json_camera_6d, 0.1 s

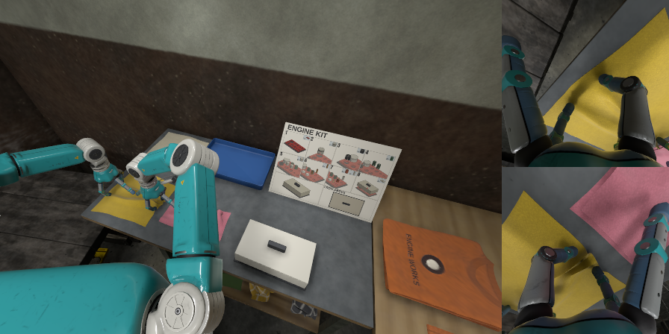R -370 144 909, -3 69 73, -35 67 -65, 34, tips 0 -24 123, 96 0 109, 0 24 123, -96 0 109. L -569 85 953, -3 68 73, 36 -68 64, 55, tips 0 34 123, 96 0 109, 0 -34 123, -96 0 108. Base. Camera 782, 3 -69 -72
{"right": {"position": [-0.370, 0.144, 0.909], "rotation": [0.934, 0.278, -0.223, -0.355, 0.671, -0.651], "gripper": 0.034, "thumb": [0.000, -0.024, 0.123], "index": [0.096, 0.000, 0.109], "middle": [0.000, 0.024, 0.123], "ring": [-0.096, 0.000, 0.109]}, "left": {"position": [-0.569, 0.085, 0.953], "rotation": [-0.934, -0.280, 0.221, 0.355, -0.679, 0.643], "gripper": 0.055, "thumb": [0.000, 0.034, 0.123], "index": [0.096, 0.000, 0.109], "middle": [0.000, -0.034, 0.123], "ring": [-0.096, 0.000, 0.108]}, "base": [0.000, 0.000, 0.000]}

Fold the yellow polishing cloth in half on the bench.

{"right": {"position": [-0.370, 0.143, 0.909], "rotation": [0.934, 0.278, -0.223, -0.355, 0.671, -0.651], "gripper": 0.034, "thumb": [0.000, -0.024, 0.123], "index": [0.096, 0.000, 0.109], "middle": [0.000, 0.023, 0.123], "ring": [-0.095, 0.000, 0.109]}, "left": {"position": [-0.569, 0.085, 0.953], "rotation": [-0.934, -0.280, 0.221, 0.355, -0.679, 0.643], "gripper": 0.055, "thumb": [0.000, 0.034, 0.123], "index": [0.096, 0.000, 0.108], "middle": [0.000, -0.034, 0.123], "ring": [-0.096, 0.000, 0.109]}, "base": [0.000, 0.000, 0.000]}
